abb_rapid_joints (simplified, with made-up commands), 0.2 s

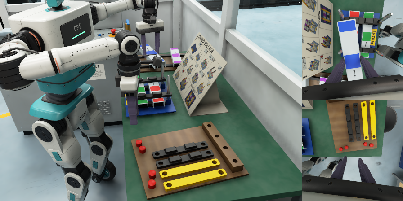R joints 103 47 -95 91 -81 94 26, 499 -262 1037, 0 0 -100, 31 -95 0, 41. L joints 95 62 -80 122 99 -101 9, 373 261 1038, 0 0 -100, -78 -63 0, 56. Torso joints 399. Base. Camera 798 -874 1539, -30 78 -55, 94 33 -4
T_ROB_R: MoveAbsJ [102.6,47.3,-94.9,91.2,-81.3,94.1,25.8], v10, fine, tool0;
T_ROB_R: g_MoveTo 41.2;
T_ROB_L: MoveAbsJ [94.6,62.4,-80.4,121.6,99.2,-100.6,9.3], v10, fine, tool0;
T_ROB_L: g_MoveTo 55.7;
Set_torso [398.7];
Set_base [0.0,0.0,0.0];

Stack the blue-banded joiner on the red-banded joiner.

T_ROB_R: MoveAbsJ [102.7,47.3,-94.9,91.3,-81.3,94.2,26.0], v300, fine, tool0;
T_ROB_L: MoveAbsJ [94.7,62.6,-80.3,121.8,99.2,-100.5,9.3], v300, fine, tool0;
T_ROB_L: g_MoveTo 45.7;
Set_base [0.0,0.0,-5.9];
